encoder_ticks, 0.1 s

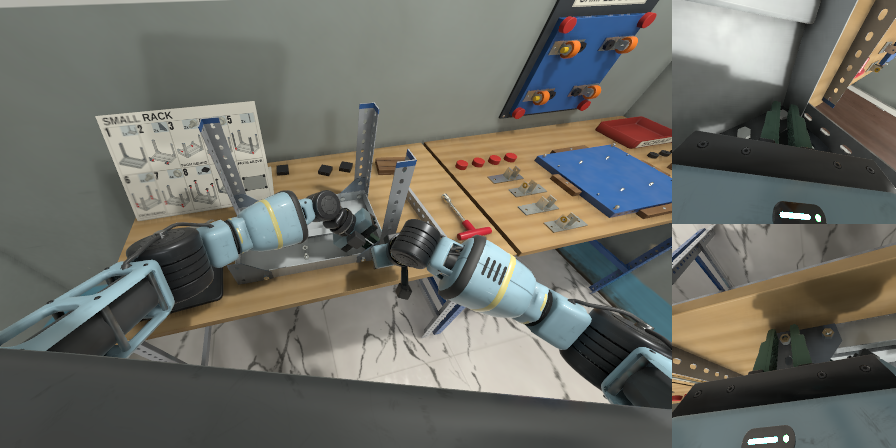R joints 63 27 -66 101 33 -80 47, 512 -95 22, 42 11 -90, -29 96 -2, 18. L joints 78 9 -80 57 106 -49 -142, 545 -78 25, -3 -73 -68, 20 -67 72, 12. Torso joints 477. Base. Head 5 49. Camera 142 6 575, 66 5 -75, 8 -100 0
2762,2359,1293,3199,2424,1140,2580,18,2935,2154,1133,2693,3257,1488,436,12,477,0,0,2048,2101,2602

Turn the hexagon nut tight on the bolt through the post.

2832,2262,1154,3153,2267,946,2608,18,2938,2158,1133,2700,3257,1487,440,0,476,0,0,2048,2101,2602
